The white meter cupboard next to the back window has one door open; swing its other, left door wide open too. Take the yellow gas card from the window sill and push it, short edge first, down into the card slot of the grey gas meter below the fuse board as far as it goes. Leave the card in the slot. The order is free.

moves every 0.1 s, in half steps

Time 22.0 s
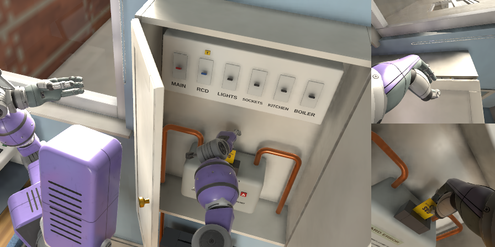C542 R551726464536590524523467592000t516547620i521558624m504559626r485623615e529697355 L431653452591463481466461414026t515474624i520433626m504433625r487433622e392734452

R500530500
R500526500
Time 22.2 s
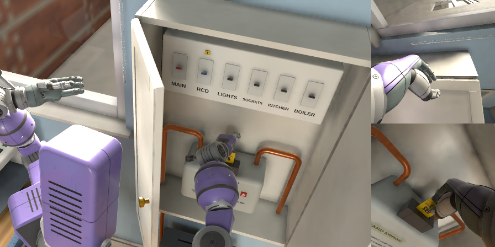C542 R551730464536590524523467592000t516547620i521558624m504559626r485623615e530699355 L431653452591463481466461414026t515474624i520433626m504433625r487433622e392734452

R500524500
R500520500
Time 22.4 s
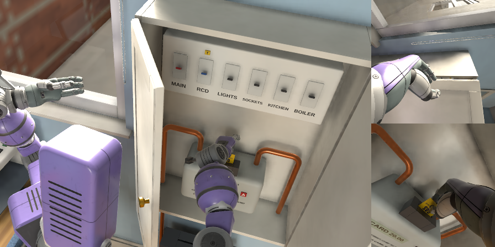C542 R551732464536590524522467592000t516548620i521558624m504559626r485623615e530700355 L431653452591463481466461414026t515474624i520433626m504433625r487433622e392734452

R500516500
Rt504512494m500498499
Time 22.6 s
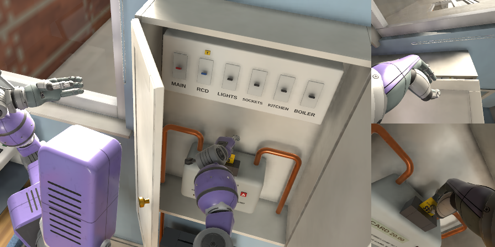C542 R551732464536590525522466591000t515550619i521559624m504560626r485623615e530700355 L431653452591463481466461414026t515474624i520433626m504433625r487433622e392734452

Rt506511495i500489496m500497498
Rt507509496m500495497
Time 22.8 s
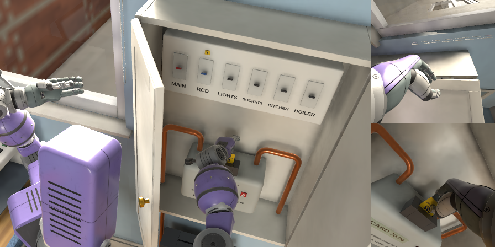C542 R551732464536590525522466591000t516550619i521559624m504561626r485623615e530700355 L431653452591463481466461414026t515474624i520433626m504433625r487433622e392734452

Rt508509496m500492496
Rt508509496m501490495
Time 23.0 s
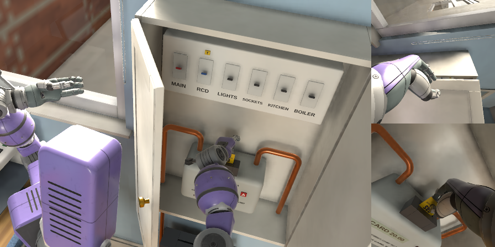C542 R551732464536590525522466591000t516550619i522559624m504561626r485623615e530700354 L431653452591463481466461414026t515474624i520433626m504433625r487433622e392734452

Rt508509496m501489495
hold
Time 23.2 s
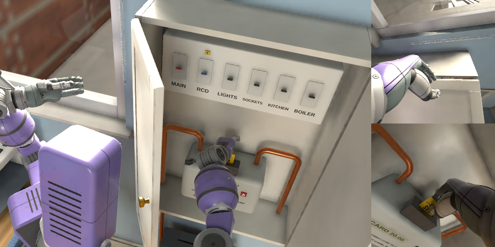C542 R551732464536590525522466591000t518549619i522559624m504560625r485623615e530700354 L431653452591463481466461414026t515474624i520433626m504433625r487433622e392734452

hold
hold
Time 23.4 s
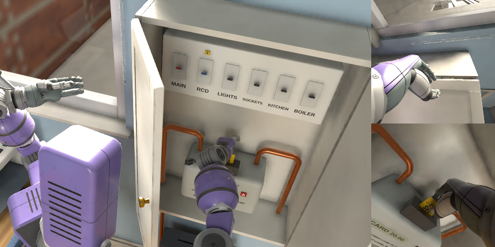C542 R551732463536590525522466591000t518549620i522559624m504559625r485623615e530700354 L431653452591463481466461414026t515474624i520433626m504433625r487433622e392734452

hold
hold
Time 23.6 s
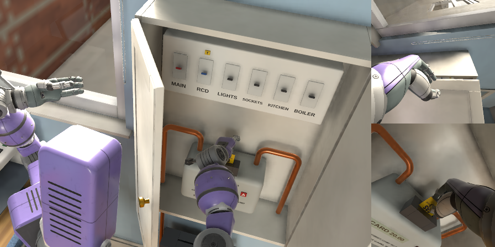C542 R551732463536590525522466591000t518549620i522559624m504559625r485623615e530700354 L431653452591463481466461414026t515474624i520433626m504433625r487433622e392734452

Rt503509496i499490496m500499500
R499508502t501504498i500495498
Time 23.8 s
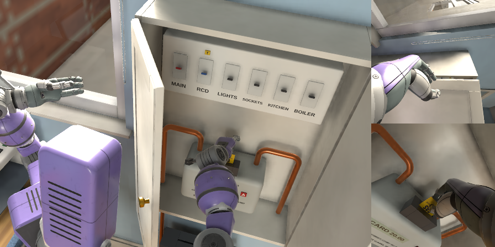C542 R551732463536590525522466591000t518549620i522559624m504560626r485623615e530700354 L431653452591463481466461414026t515474624i520433626m504433625r487433622e392734452

R499506502t500499500i500501500m500500499
R499502502m500500499
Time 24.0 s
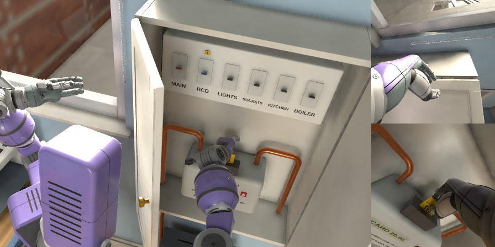C542 R551732463536590524523466591000t517549620i522560624m504561626r485623615e530700354 L431653452591463481466461414026t515474624i520433626m504433625r487433622e392734452

R498486499500498500500t501498500i500501500m500501499
R498464493504498501500t501498500i500502500m500502500
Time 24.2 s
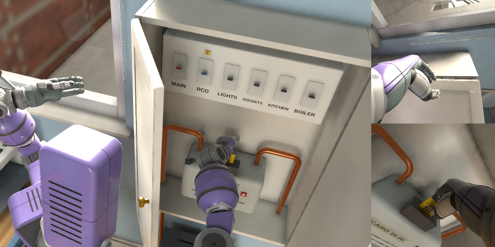C542 R551731463535590525522466592000t518546620i522561624m504561625r485623615e531700354 L431653452591463481466461414026t515474624i520433626m504433625r487433622e392734452

R495444471508498509500
R488440445510496520500t500499500
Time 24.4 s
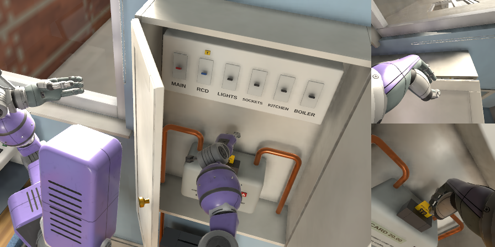C542 R550725460532591528523464591002t518546620i522563624m504563625r485623615e533697351 L431653452591463481466461414026t515474624i520433626m504433625r487433622e392734452

R481452417507494536500t500498501m500501500r500499501
R471474404507494549500t498491503i499501501m500502500r501491504
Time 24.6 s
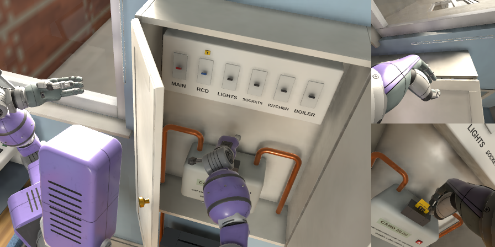C542 R547720451518593531526465590003t518545620i522563624m504563625r485622616e539695342 L431653452591463481466461414026t515474624i520433626m504433625r487433622e392734452

R464490413505492555500t498488504r502486505
R456496423504492559500t498488503r502485504
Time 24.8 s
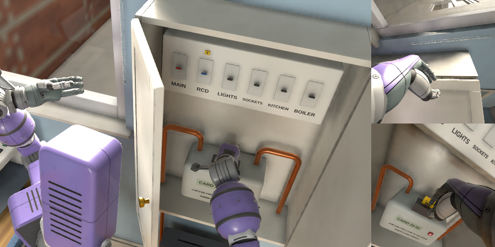C542 R542719442499594534530468590012t516536623i521564625m504564625r487612619e544697333 L431653452591463481466461414026t515474624i520433626m504433625r487433622e392734452

R452500435505492562500t499492501i500501500r501489503
R451502436505492562500t499495501r500491502
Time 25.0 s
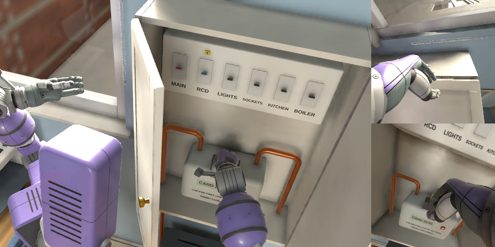C542 R536719436477591536534473590018t516531624i521564625m504565625r487605621e548701326 L431653452591463481466461414026t515474624i520433626m504433625r487433622e392734452

R451504436505492562500r500493501
R451504439505492562500r500494500
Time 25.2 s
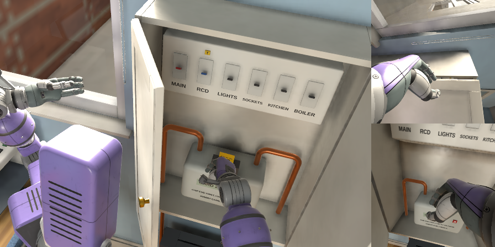C542 R531719429458583537537478590020t515530624i521564625m504565625r487600622e550706319 L431653452591463481466461414026t515474624i520433626m504433625r487433622e392734452

R451504439505492562500t500499500r500495500
R449504439505492562500r500495500
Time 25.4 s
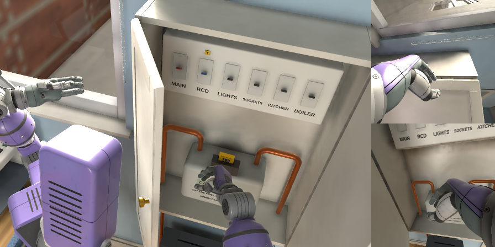C542 R525719423440571537538485591020t515529624i521564625m504565625r487597622e551713313 L431653452591463481466461414026t515474624i520433626m504433625r487433622e392734452

R449506439506492561500r500495500
R450506440506492561500r500495500
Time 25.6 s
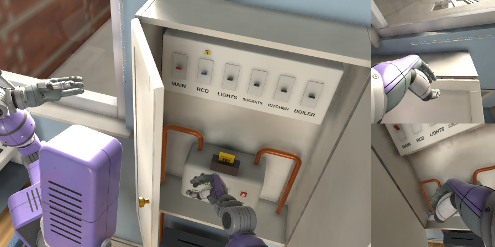C542 R520719418429560537539489592020t515529624i521564625m504565625r487594622e552719307 L431653452591463481466461414026t515474624i520433626m504433625r487433622e392734452

R454506446505492555500r500496500
R457506451505492549500r500496500
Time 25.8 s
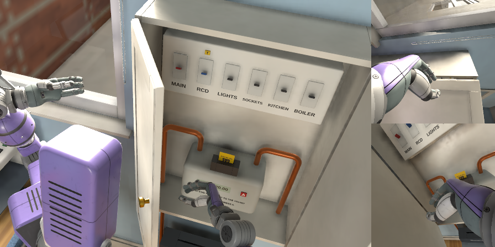C542 R513719411416540536538496593020t515529624i521564625m504565625r487591622e551726302 L431653452591463481466461414026t515474624i520433626m504433625r487433622e392734452

R467504464503494538500r500496500
R480502477501496524500r500495500
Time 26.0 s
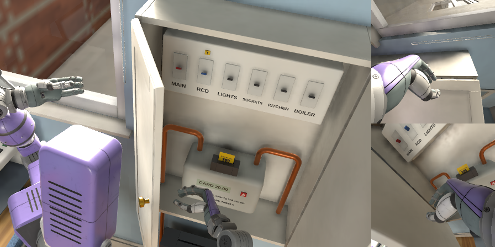C542 R511719408411531535537499593020t515529624i521564625m504565625r487589622e550732298 L431653452591463481466461414026t515474624i520433626m504433625r487433622e392734452

R490500490501498511500r500495500
Rr500495500
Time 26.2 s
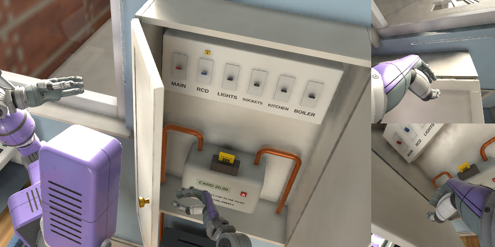C542 R509719406410526534536500593020t515529624i521564625m504565625r487585622e549734297 L431653452591463481466461414026t515474624i520433626m504433625r487433622e392734452

R500502500r500496500
Rr500496500
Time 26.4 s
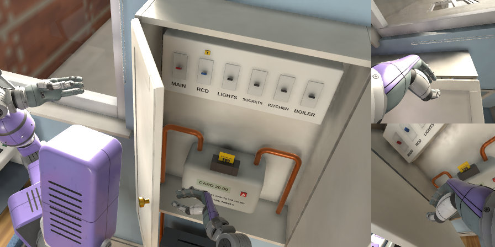C542 R509719406410526534536500593020t515529624i521564625m504565625r487583622e549734297 L431653452591463481466461414026t515474624i520433626m504433625r487433622e392734452

Rr500496500
R500500500r500495500
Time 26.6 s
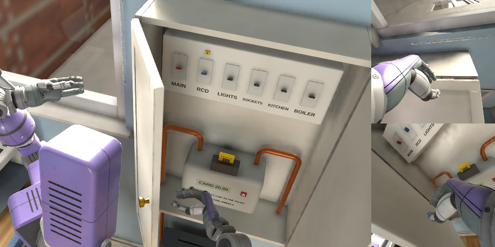C542 R509719406410526534536500593020t515529624i521564625m504565625r488580622e549734297 L431653452591463481466461414026t515474624i520433626m504433625r487433622e392734452

R498494499r500495500 L498496499
R498480499r500495500e493498505 L496482499e503482502
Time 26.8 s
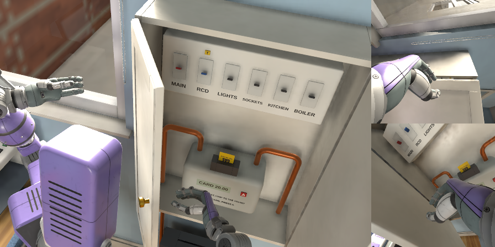C542 R509718406410526534536501593020t515529624i521564625m504565625r488577622e549734297 L431653452591463481466461414026t515474624i520433626m504433625r487433622e392734452

R498462499501500498500r500496500e484494510 L492464497501500498500e504464501
R497446500r500496500e479482514 L494450495e503450500
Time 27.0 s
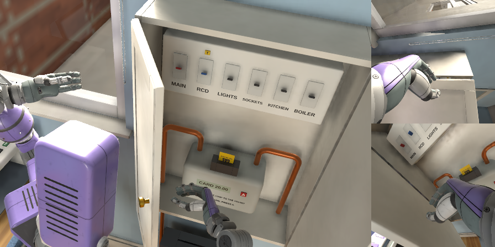C542 R509714406410526534536500593020t515529624i521564625m504565625r488575622e548733298 L430649452591463481466462414026t515474624i520433626m504433625r487433622e392730453

R497440500r500496500e479474514 L495444496501500498500e498446499
R498444499501500498500r500495500e477468510 L497446498e497450498
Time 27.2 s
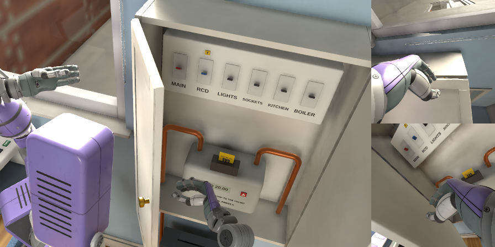C542 R509708406410526535536500593020t515529624i521564625m504565625r488572622e546730299 L430643451591462481466462414026t515474624i520433626m504433625r487433622e392724453

R498452499r500495500e475466506 L497454498e497456495
R498456499r500496500e473466505 L498456499e495458493
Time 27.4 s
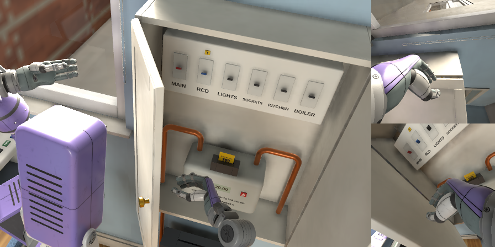C542 R508701406410527535536499593020t515529624i521564625m504565625r488568622e543727300 L429637451590462480466463414026t515474624i520433626m504433625r487433622e391719452

R500456500r500496500e472464503 L500456500e496460492
R500464500e469466504 L503462502e495464491
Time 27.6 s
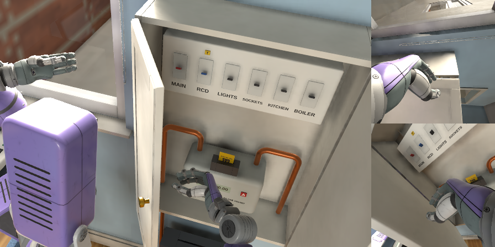C542 R508696406410527535536499593020t515529624i521564625m504565625r488566622e540723300 L429632451590462480466463414026t515474624i520433626m504433625r487433622e391714451

R502472501499500502500e465472506 L506468505499498502500e496470489
R505490504498500503500e463482504 L512482507498498503500e499482489
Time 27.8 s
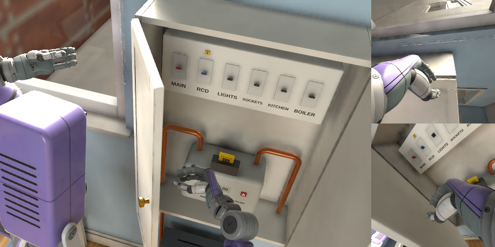C542 R508694406410527535536499593020t515529624i521564625m504565625r488565622e537719301 L430629451591462481466462414026t515474624i520433626m504433625r487433622e390711450

R505506504e475500506 L514498508498500503500e503496492
R503510502498500503500
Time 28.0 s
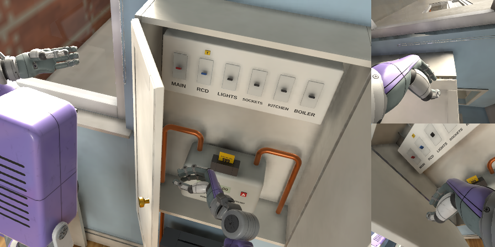C542 R509695406410526534535501594020t515529624i521564625m504565625r488565622e534719302 L432629452591463481467461414026t515474624i520433626m504433625r487433622e390710449

hold
hold
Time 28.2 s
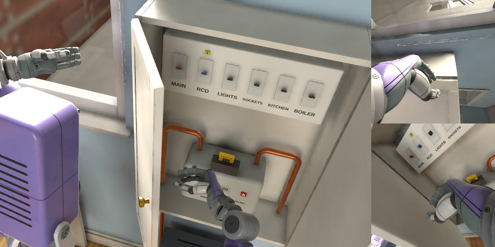C542 R509695406409525534535501593020t515529624i521564625m504565625r488565622e534720302 L432629453591463481467461414026t515474624i520433626m504433625r487433622e391711449

L497498498
R492498497501502498500
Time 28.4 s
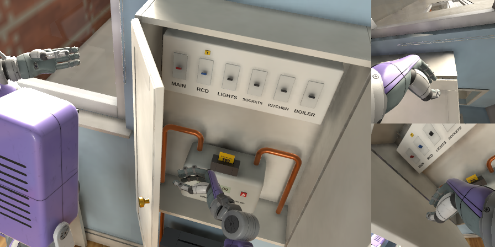C542 R509695406410525534536501593020t515529624i521564625m504565625r488565622e534720302 L431629452591463481467461414026t515474624i520433626m504433625r487433622e391711449

R476498491502502497500
R459496488
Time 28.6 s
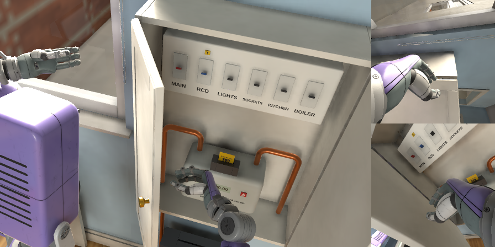C542 R506695405410526535536500593020t515529624i521565625m504565625r488565622e534720301 L432629453591463481467461414026t515474624i520433626m504433625r487433622e391711449

R448496485
R444498484
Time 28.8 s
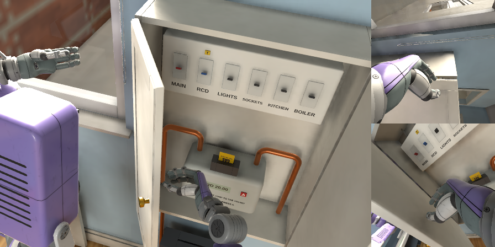C542 R501695404410526535536500593020t515529624i521565625m504565625r488565622e534720299 L431629452591463481467461414026t515474624i520433626m504433625r487433622e391711449

R446500485500496500500
R440500486500492500500
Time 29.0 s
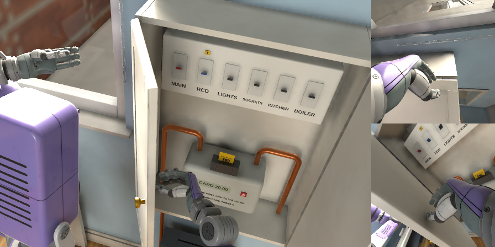C542 R495695402410526534535500594020t515530624i521565625m504565625r488565622e533721298 L432629452591463481467461414026t515474624i520433626m504433625r487433622e391711449

R431500487500490500500
R426500488500490500500
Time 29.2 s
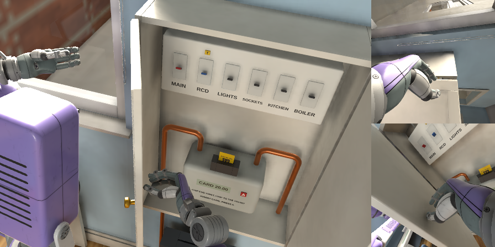C542 R489695401409526531532500595020t515529624i521565625m504565625r488565622e533721298 L432629452591463481467461414026t515474624i520433626m504433625r487433622e391711449

R425498489500490500500
R425500492500488500500
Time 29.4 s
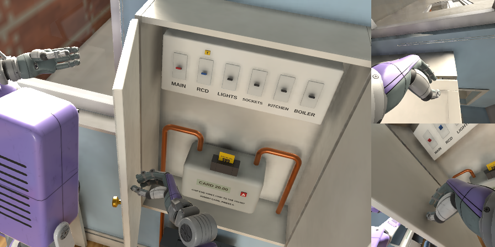C542 R479695399407526527528500596020t515529624i521565625m504565625r488565622e533722299 L431629452591463481467461414026t515474624i520433626m504433625r487433622e391711449

R428500497500488500500
R432500500500488500500
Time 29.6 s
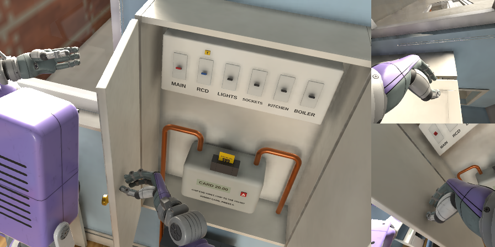C542 R472695399406526523524500597020t515529624i521565625m504565625r488565622e532722302 L432629452591463481467461414026t515474624i520433626m504433625r487433622e391711449

R440498501500490500500
R449498503500492500500
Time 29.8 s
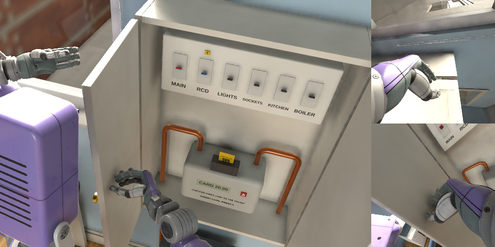C542 R466695399406526520520500598020t515529624i521565625m504565625r488565622e532722306 L431629452591463481467461414026t515474624i520433626m504433625r487433622e391711449

R461500505500494500500
R469500504500496500500
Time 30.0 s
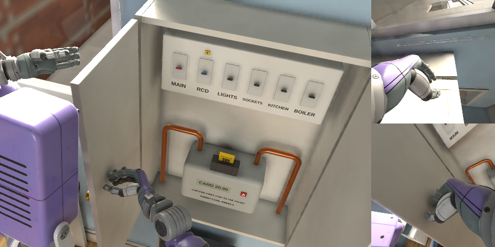C542 R462695400405526518518500598020t515529624i521565625m504565625r488565622e531722309 L431629452591463481467461414026t515474624i520433626m504433625r487433622e391711449

R480500502
R489500501500498500500
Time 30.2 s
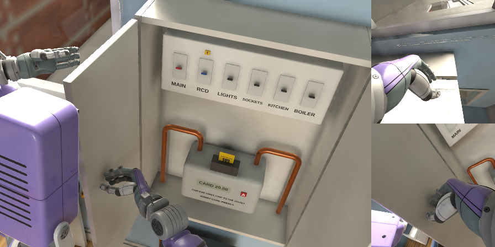C542 R460695400405526517518500598020t515529624i521565625m504565625r488565622e531722310 L431629452591463481467461414026t515474624i520433626m504433625r487433622e391711449

hold
hold
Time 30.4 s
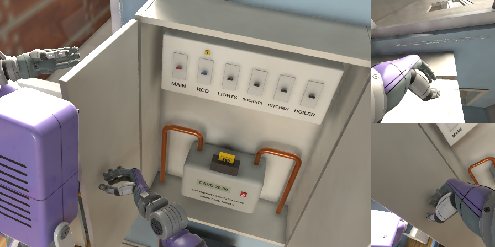C542 R460695400405526517517500599020t515529624i521565625m504565625r488565622e531722311 L431629452591463481467461414026t515474624i520433626m504433625r487433622e391711449

hold
R517500495t500498500i500502500m500502500r500502500
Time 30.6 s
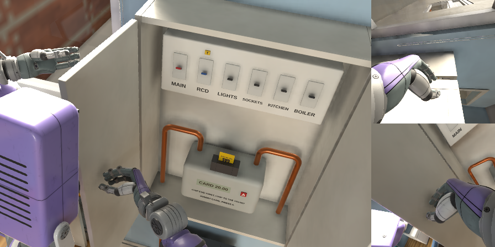C542 R460695400405526517517500599020t515529624i521565625m504565625r488565622e531722311 L431629452591463481467461414026t515474624i520433626m504433625r487433622e391711449

R536500490t500492500i500507500m500507500r500507500
R561500484t500490500i500510500m500510500r500510500
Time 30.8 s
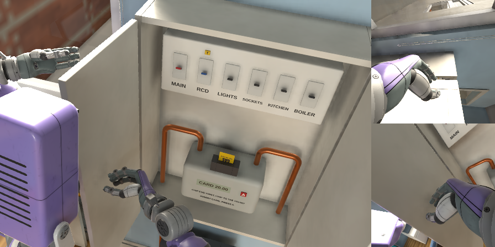C542 R463695399405526517517500598025t515527624i521567625m504567625r488568622e531722308 L431629452591463481467461414026t515474624i520433626m504433625r487433622e391711449

R574498480r500508500
R577500479
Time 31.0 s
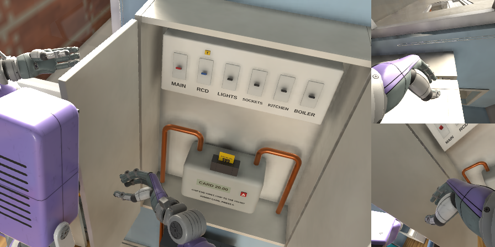C542 R471695397405526517517500598038t515520624i521574625m504574625r488574622e532722304 L431629452591463481467461414026t515474624i520433626m504433625r487433622e391711449

R570500482
R548500487t500499500
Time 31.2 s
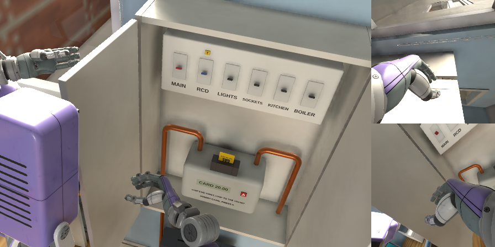C542 R480695394405526517517500598040t515519624i521575625m504575625r488575622e532723300 L431629452591463481467461414026t515474624i520433626m504433625r487433622e391711449

R532500492
R515500497
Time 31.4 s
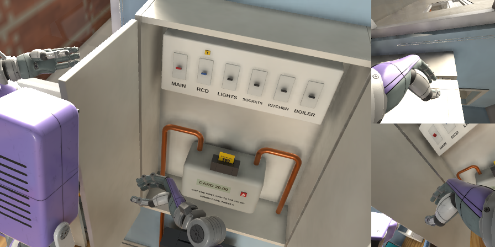C542 R482695394405526517517500598041t515519624i521575625m504575625r488575622e532723298 L431629452591463481467461414026t515474624i520433626m504433625r487433622e391711449

hold
hold
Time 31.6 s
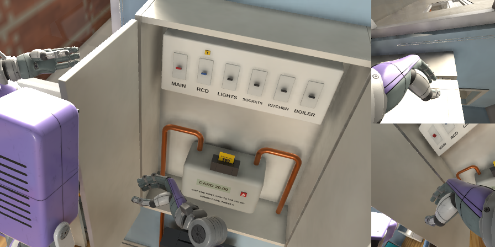C542 R483695394405526517517500598041t515519624i521575625m504575625r488575622e532723298 L431629452591463481467461414026t515474624i520433626m504433625r487433622e391711449

hold
hold
